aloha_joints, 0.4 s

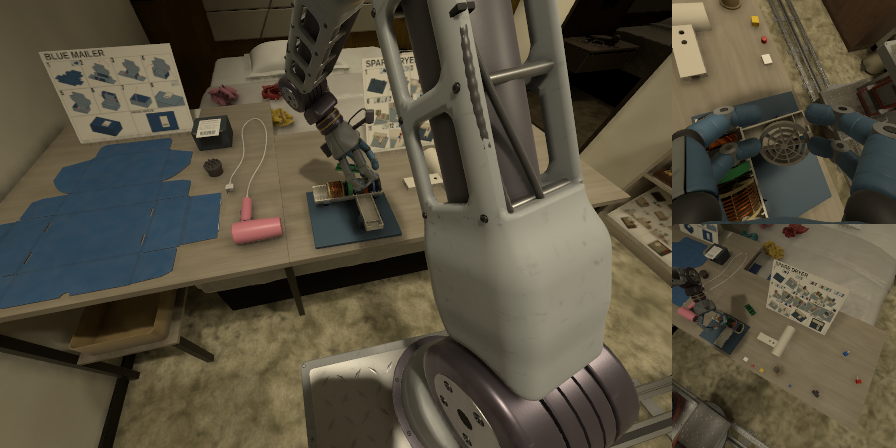R joints -14 37 101 -27 78 -138, 740 -4 151, -39 -55 -74, -91 32 24, 38, tips 19 -27 130, 18 27 131, -18 31 132, -18 -31 132. Torso joints 394. Base. Camera 292 175 559, 62 -12 -78, -20 -98 0
[-0.238, 0.639, 1.771, -0.466, 1.358, -2.406, 0.30, 0.019, -0.027, 0.130, 0.018, 0.027, 0.131, -0.018, 0.031, 0.132, -0.018, -0.031, 0.132, 0.394, 0.000, 0.000, 0.000]

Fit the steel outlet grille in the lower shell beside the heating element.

[-0.439, 0.796, 1.620, -0.713, 1.591, -2.225, 0.30, 0.019, -0.027, 0.130, 0.018, 0.027, 0.131, -0.018, 0.000, 0.114, -0.018, 0.000, 0.114, 0.394, 0.000, 0.000, 0.000]
